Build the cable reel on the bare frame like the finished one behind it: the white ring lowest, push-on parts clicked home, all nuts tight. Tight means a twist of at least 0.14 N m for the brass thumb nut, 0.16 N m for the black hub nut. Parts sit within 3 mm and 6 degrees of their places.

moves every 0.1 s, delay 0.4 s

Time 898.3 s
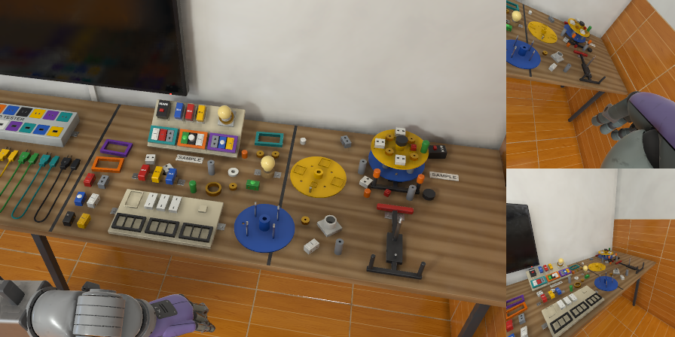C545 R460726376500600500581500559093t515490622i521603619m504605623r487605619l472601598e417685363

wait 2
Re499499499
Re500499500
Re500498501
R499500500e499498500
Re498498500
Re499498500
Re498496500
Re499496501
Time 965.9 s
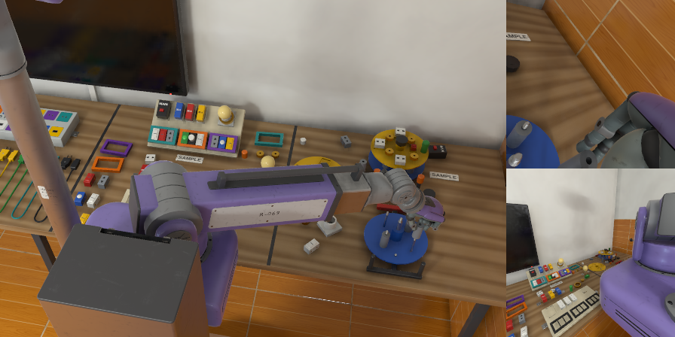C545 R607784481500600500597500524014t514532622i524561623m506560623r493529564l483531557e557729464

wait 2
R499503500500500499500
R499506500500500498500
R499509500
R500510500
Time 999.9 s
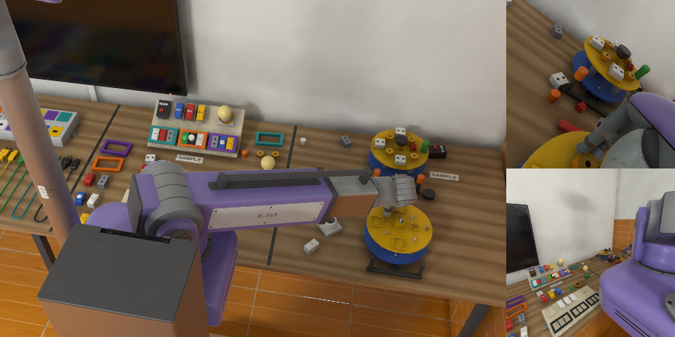C545 R592795504498600500545501589016t515530622i524560622m506563623r492529564l483531557e561738470

R500500499499552499500
R500500499498555499500
R500500499498559499500
R500500499498563500500
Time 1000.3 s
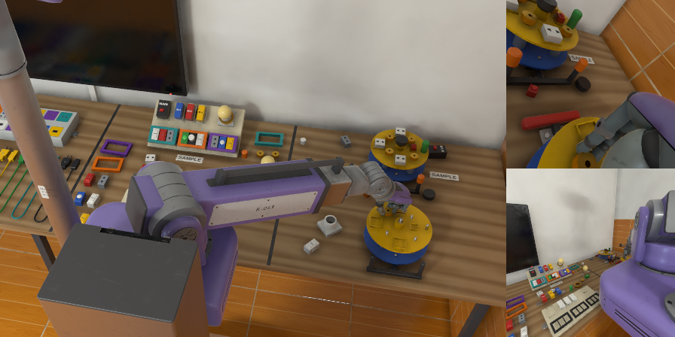C545 R592795504498600501592501539016t515530622i524560622m506562623r492529564l483531557e547737479

R499500499498564500500
R499500499498564501500
R499500500498564501500
R498500500499565502500
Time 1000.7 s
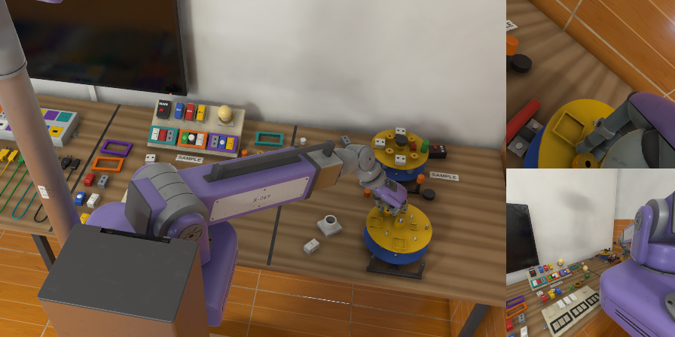C545 R592795504500600502595501469016t515530622i524560622m506562623r492529564l483531557e545738494

R498500500499564502500
R498499500499564502500
R499499501499564502500
R499499501499563502500
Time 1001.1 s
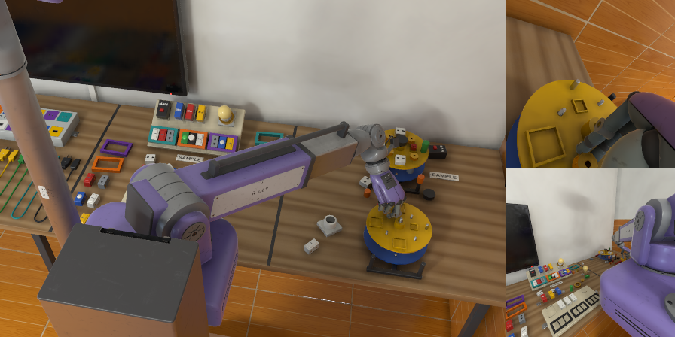C545 R592795503501600502541501409016t515530622i524560622m506562623r492529564l483531557e558739512

R499499501500547502500
R499499501500524501500
R499499501500507501500
hold
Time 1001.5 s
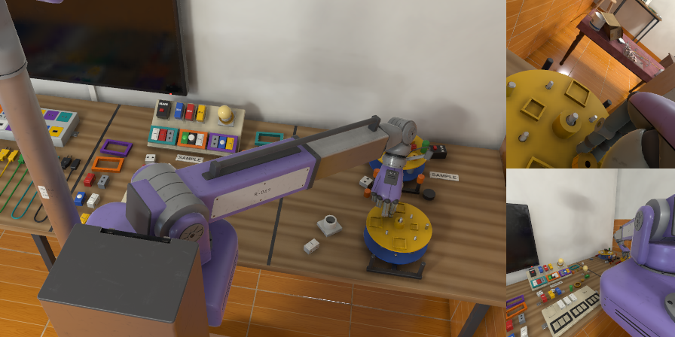C545 R592796503501600501459501409016t515530622i524560622m506562623r492529564l483531557e579739516

hold
R499499501500498500500t499508498i500498500m500494498
R499499500500496500500t500502500i500499500m500498500
R499499500500495500500t500499500i500501500m500501500r500500501
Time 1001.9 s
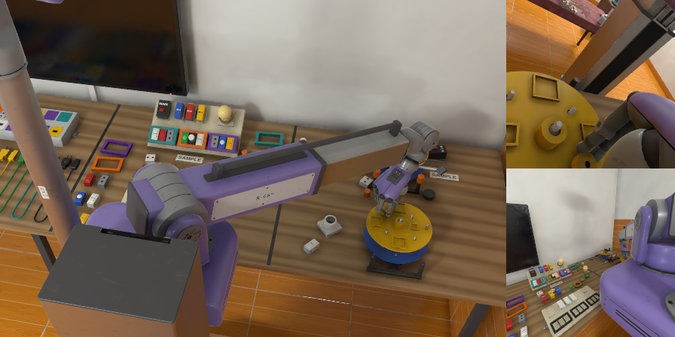C545 R592796503501600500425500434016t515530622i524560622m506562623r492529564l483531557e589740512

R499499500500494500500r500500501
R499499501500490500500t500499499i500501500m500501499r500500499
R499499500500484500500i500501500m500501499r500500499
R499499500500467500500t499497500i500504501m500504500
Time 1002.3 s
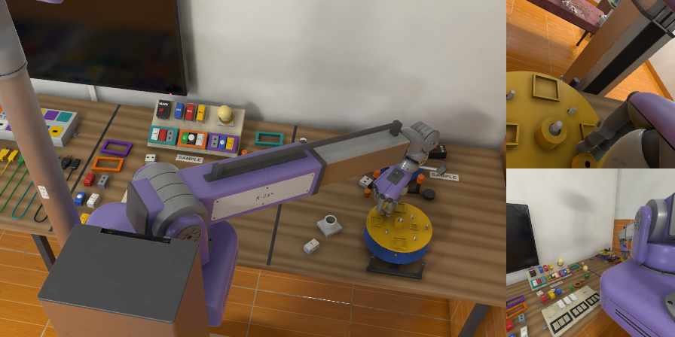C545 R592796503500600500426500433017t515529622i524560622m506563623r492529564l483531557e589740513

R499500500500449500500t499494500i499509500m500506500r499500503l500500505
R499499500500437499500t499495500i499510499r499501506
R499499500500434499500t500499500i500506499l500501509
R499498499500433499500t500502500i500501499l500501505
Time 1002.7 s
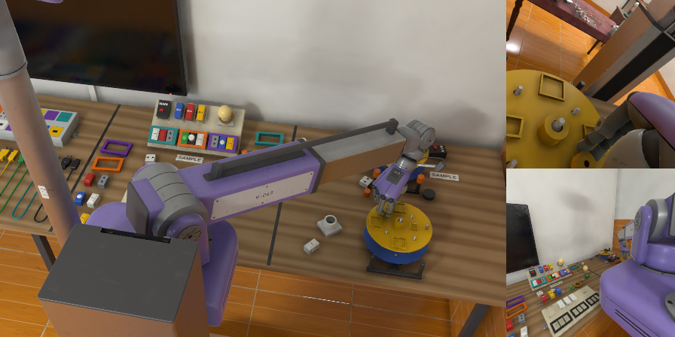C545 R592795503500600500435500424020t516528622i524562623m506564623r493529564l483531557e586740514

R499498499500433499500r500501503
R499498500500433499500r500501503l500501502
R499499500500434499500l500501502
R499499500500433499500r499501503l500501502
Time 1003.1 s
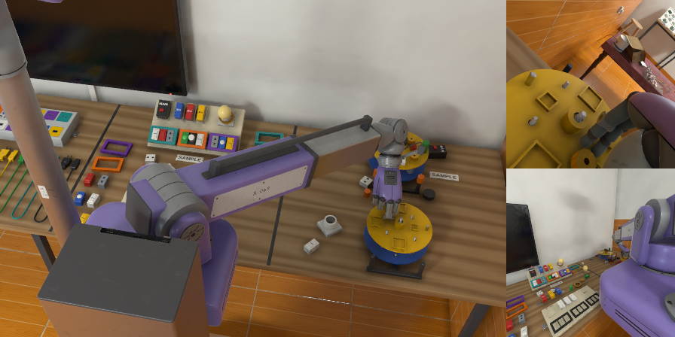C545 R592796503500600501491501400032t515523622i523571623m506569623r492529569l483531561e568739517

R499499499501434499500r499501503l500501502
R500498499501440499500l500501502
R500498499501446498500l500500502
R501498499501450498500r500500501l500500504
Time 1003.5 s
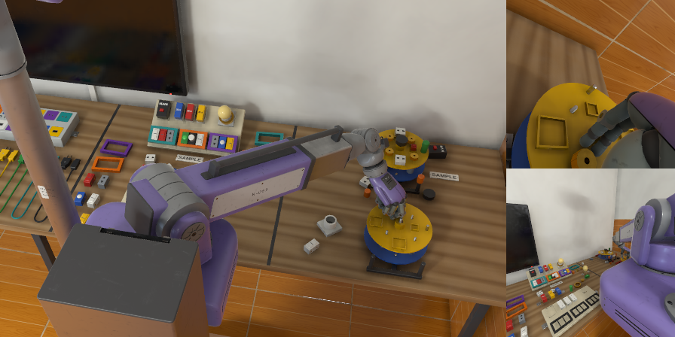C545 R592796504499600500577501436030t515525622i523570623m506570623r492531574l482532565e549738504

R501499499501451499500
R501498499501451500500l500500501
R501498499501447500500l500500501
R500498499502442500500
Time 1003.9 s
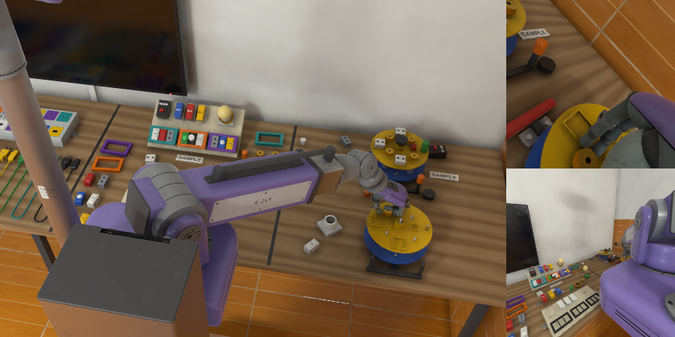C545 R592796504498600499599502511030t515525622i523570623m506570623r491532577l482533568e544738485

R501499500502438500500
R501499501502436500500
R501499501501434501500
R500498500501433501500
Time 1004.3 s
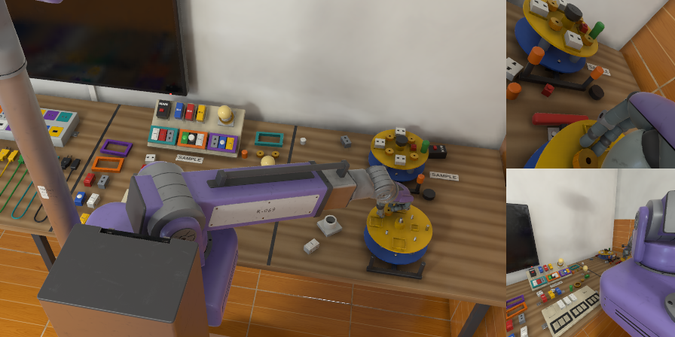C545 R592796503499600498572502569030t515525622i523570623m506570623r491532578l481532570e552738473

R500498500500434501500
R500499500500433501500
R501499500500433501500
R501499500500433501500
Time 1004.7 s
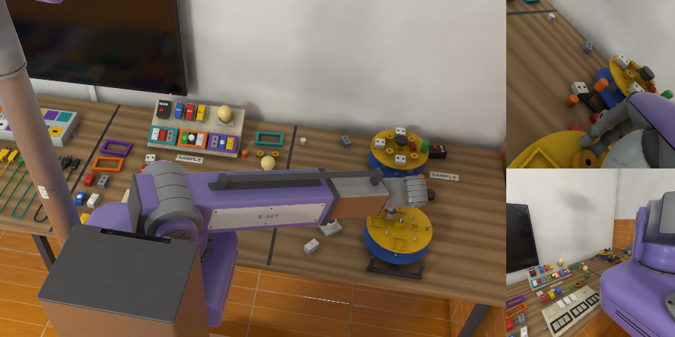C545 R592796503501600499498501600030t515525622i523570623m506570623r491532578l481532570e573739469

R500499500499434501500
R499499500499434501500
R499498500499446501500
R500498500499469501500
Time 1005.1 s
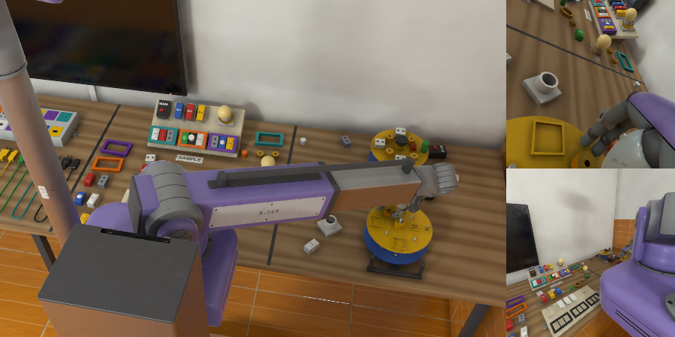C545 R592796503501600500422501563030t515525622i523570623m506570623r491532578l481532570e592739481

hold
R500499500499498500500
hold
hold
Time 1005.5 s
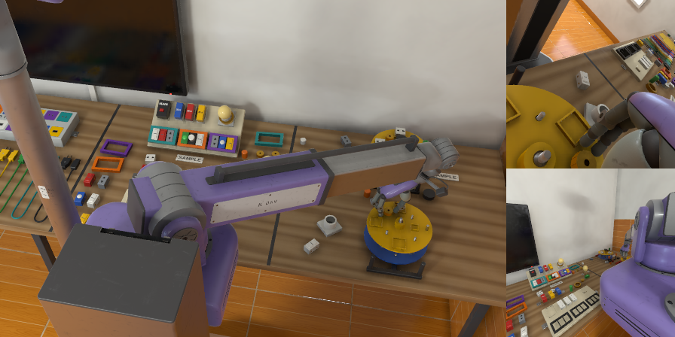C545 R592796503500600501401501486030t515525622i523570623m506570623r491532578l481532570e596740500

R499499500500502500500t500501500i500501500m500499500
R499499500500503500500t500504500i500498500m500496500
R499500499500503500500t500504500
R500500499500503500500t500504500m500496500
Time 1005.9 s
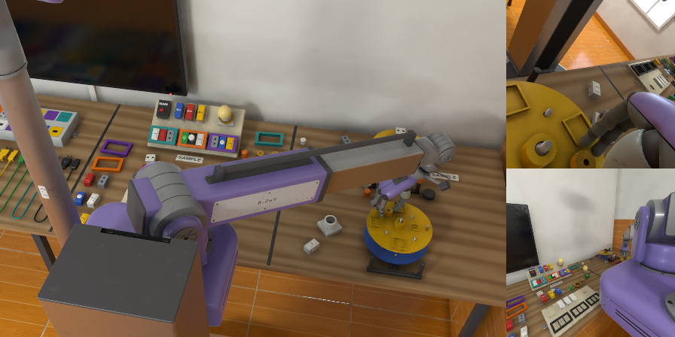C545 R592795503500600500403500476030t515525622i523570623m506570623r491532578l481532570e596740503

R500499500500503500500t500501500i500498500m500496500
R499499500500503500500t500499500i500497500m500496500
R499499500500505500500t500498500m500496500
R499499499500511500500i500497500m500495500
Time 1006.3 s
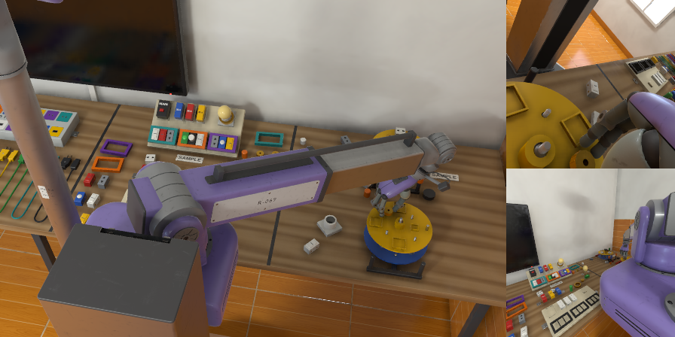C545 R592795504500600500402500478027t515527622i523570623m506568623r491532578l481532570e596740502

R500499499500530499500m501500500
R500500499500550499500i501497500
R500500499500563500500
R499499499501566500500i500497500
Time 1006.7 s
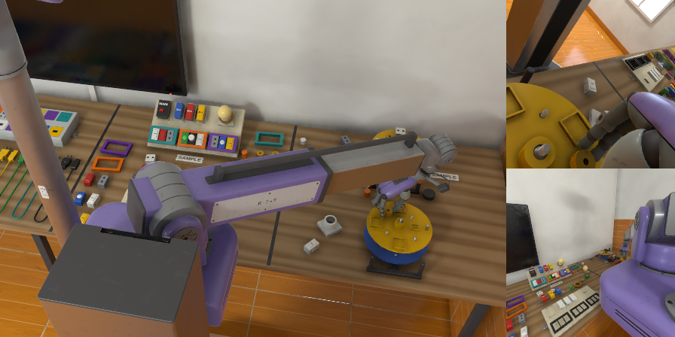C545 R592795504500600500401500483022t515527622i523566623m506563623r491532578l481532570e597740501

R499499500501567500500i500497500
R499499500501567500500t500504499i499500500m499497499l501500500
R499499500501567500500t501509498i499499499m499495498r500499497l501500498
R500499499501567499500t501514496i499496499m499492497r500499496l502499496
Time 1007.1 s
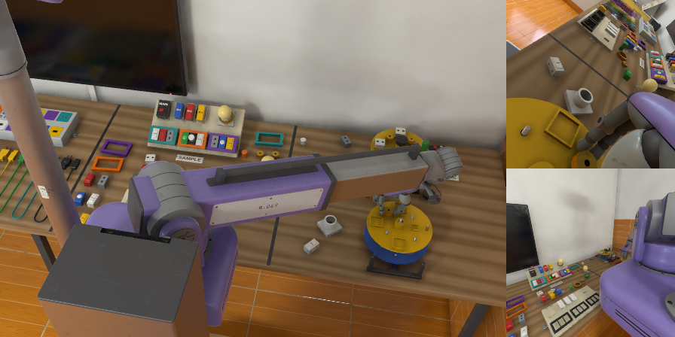C545 R592796503501600499407501537022t515527622i524563623m507564623r491532578l481532570e596740488

R499499499500567499500r500499496
R499499499500566499500i499493498m500492497r500499496l502500496
R499498500500562499500t502510497r500499496l502500496
R499498499500558498500r500499496
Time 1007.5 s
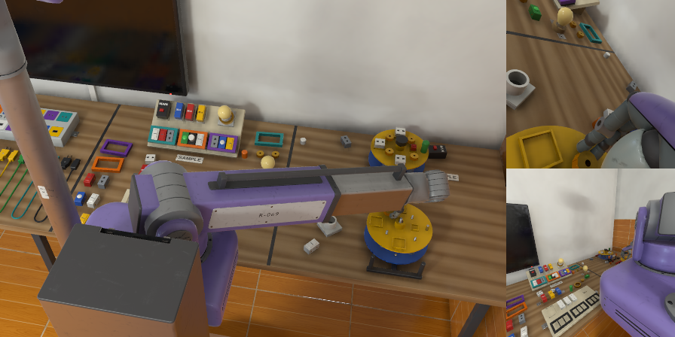C545 R592796504499600499469501595019t515529621i523563623m506564623r491532578l482532570e581739472

R499498500500555498500r500499496l501499496
R499498500500552498500r500499496l500499496
R500499500500550498500
R500499500499551499500t501511497r500499496l500500497
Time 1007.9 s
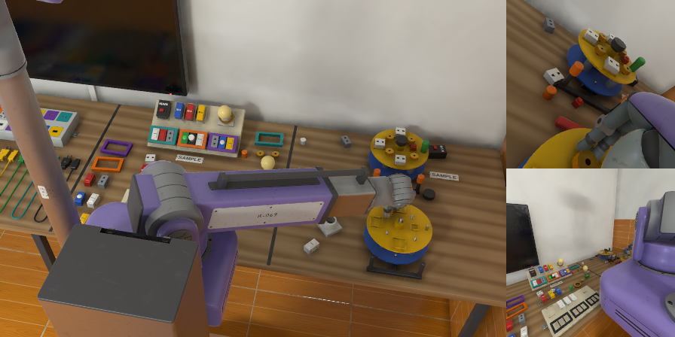C545 R592796503498600499551502586017t515531621i524563623m506563623r491530573l483531564e559738470

R500499500499553499500r500500496
R500498500499557499500
R500498500499562499500r500500496
R500499500499566499500
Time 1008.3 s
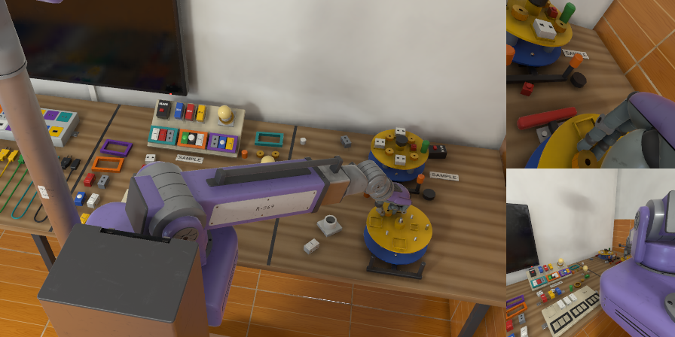C545 R592796503498600500594501533017t515531621i524563622m506563623r491529569l483530559e546738480

R500499500498567500500
R500499500498567500500
R500498500499567501500
R500498500499566501500
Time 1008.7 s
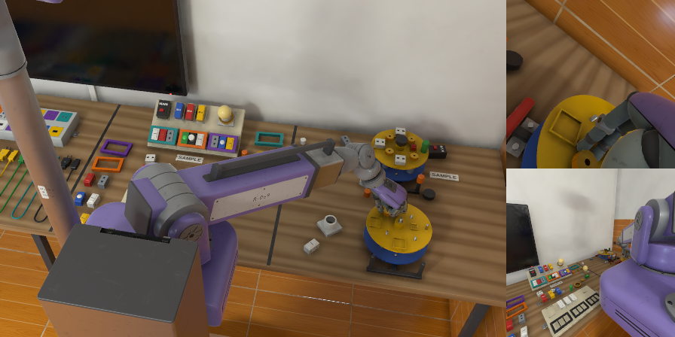C545 R592796503499600501592502461017t515530621i524562622m506563623r492529566l483530557e545738496

R500499500499567501500
R500499501499567501500
R499498500499566501500
R500498500499553502500
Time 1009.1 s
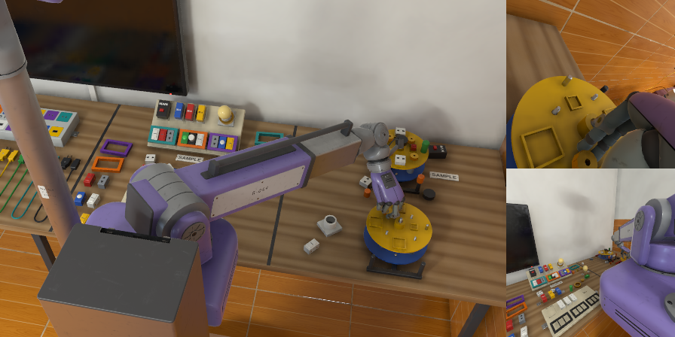C545 R592796503501600501529501404017t515530621i524562622m506562623r492529565l483530557e561739513

R500498500500530502500
R499498500500511501500
hold
hold
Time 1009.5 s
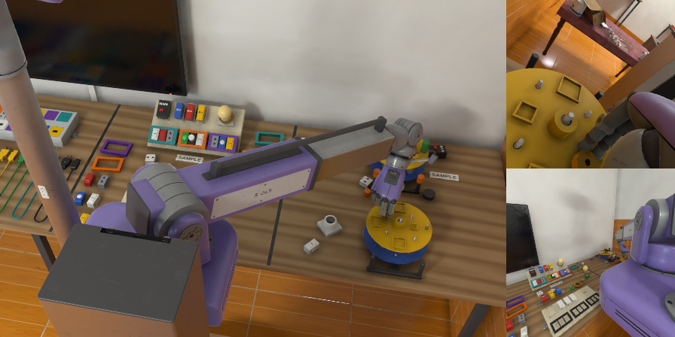C545 R592796503501600500445501416017t515530621i524562622m506562623r492529565l483530557e583740515

hold
hold
hold
hold
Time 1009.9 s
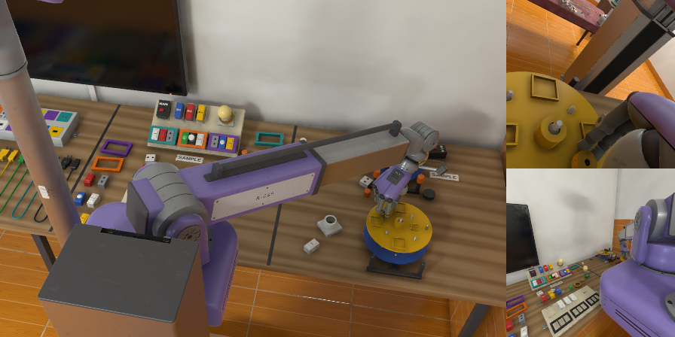C545 R592796503500600500425500434017t515530622i524562622m506562623r492529565l483530557e589740512

hold
R499498499500499500500t501506498i499497499m500497499r500500499
R499498499500497500500t499500500i500499500m500501500r500500501l499500500
R499498500500496500500t500499500i500501500r499500500l500500499
R499498500500495500500r500500499l501500500
R500498500500491500500t500499500i500501500m500501500r500500499l501500500
R500499500500485500500i500501500
R499499500500467500500t500496500i500504500m500504500
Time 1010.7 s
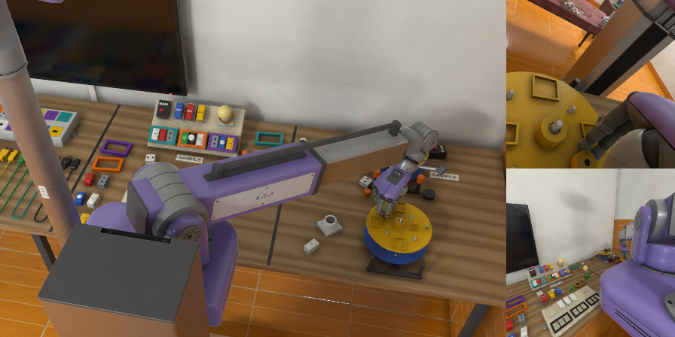C545 R592796503500600500427500432019t515529622i524563623m507564623r492529566l482530556e589740513

R499500500500449499500t500497500i500503500
R499499499500438499500i500501500m500503500r500500501l500500502
R499499499500434499500i500501500m500503500r500501507l500500506
R499499500500434500500i500502500l500501510
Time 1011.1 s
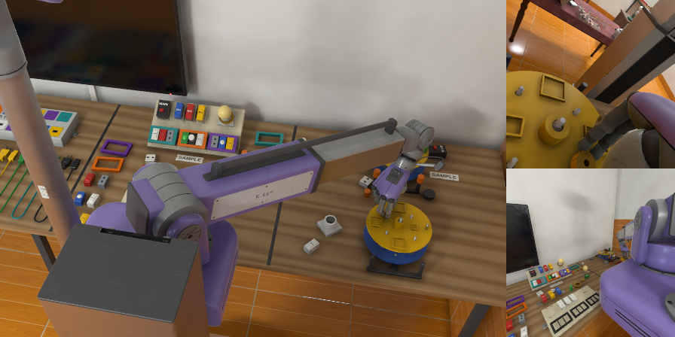C545 R592795503500600500438500421022t515528622i524565623m507565623r492529565l483530556e586740514

R499499500500434499500r500501504l500501507
R499499500500433499500i500502500r500501503
R499498499500433499500r500501503l500500502
R499498500501434499500l500500502
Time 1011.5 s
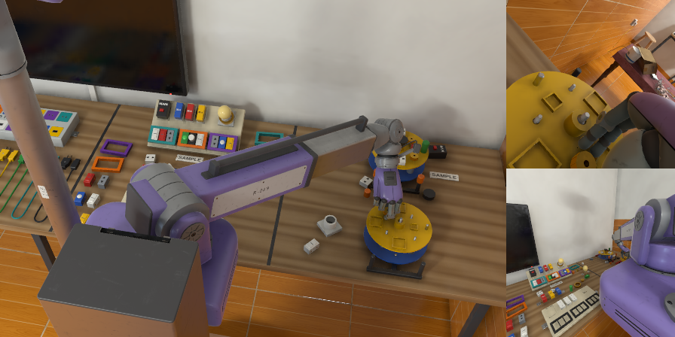C545 R592796503500600501512501401028t514525622i524567623m507569623r492529569l483530560e568739516

R499499500501435499500r500501503l500501502
R499499499501440499500r499501503l500501502
R499499499501446499500l500501505
R500498499502450499500
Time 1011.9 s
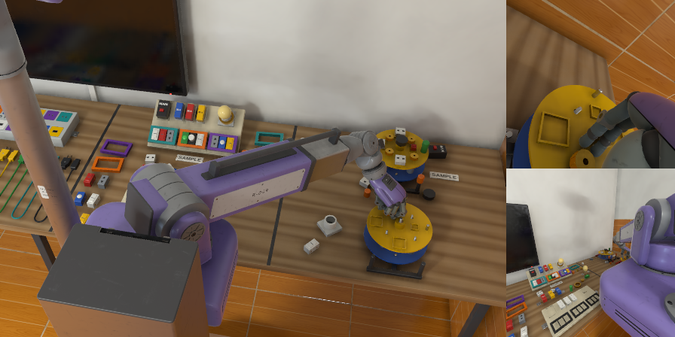C545 R592796503498600499584501446029t514525622i524570623m506570623r492530574l483531565e549738504

R501498499502452499500l500501502
R501498499502452499500l500501501
R501499500501449500500
R501499500501443500500l500500501
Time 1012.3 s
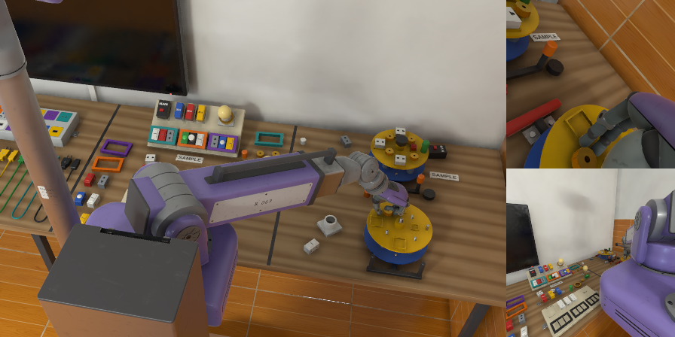C545 R592796503498600499599502512030t514525622i524570623m506570623r491531577l482532568e544738485

R501498500502438500500
R501498501502435501500
R500499501501434501500
R500499500501434501500
